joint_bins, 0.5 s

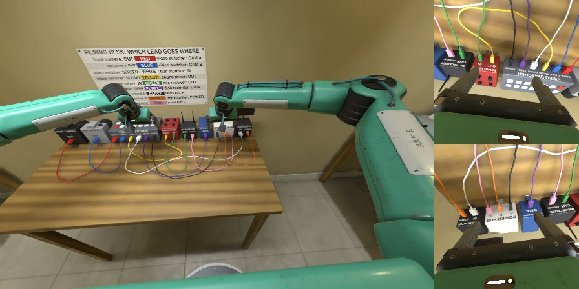R joints 102 24 -104 91 77 -71 69, 703 -66 154, 43 1 -90, -3 100 -1, 110. L joints 102 50 -102 98 -102 68 -130, 701 283 160, 43 -1 -90, 3 100 0, 110. Torso joints 586. Base. Head -4 43. Camera 139 -5 562, 73 -5 -69, -7 -100 0

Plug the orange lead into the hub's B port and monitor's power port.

133 106 136 123 134 116 139 255 136 171 131 122 145 129 72 255 128 128 128 128 128 128
